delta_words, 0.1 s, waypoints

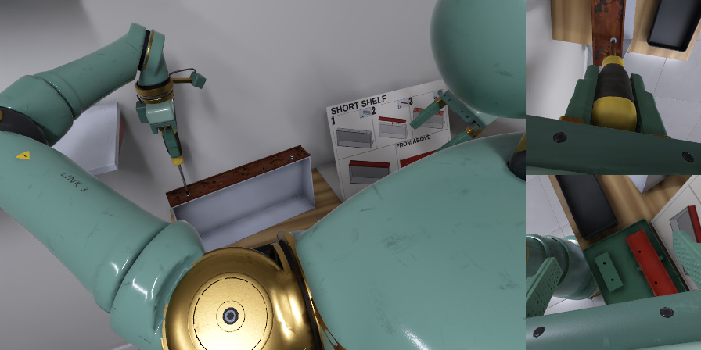R 348 423 584, -66 75 -4, -5 0 100, 110. L -222 384 548, 0 100 0, 26 0 -97, 29. Base. Camera 1568, -5 66 75, 100 7 0

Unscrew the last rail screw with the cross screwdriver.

R right 0 tipaway 0 L left 2 down 3 away 1 ccw 43 close 29 B500500500
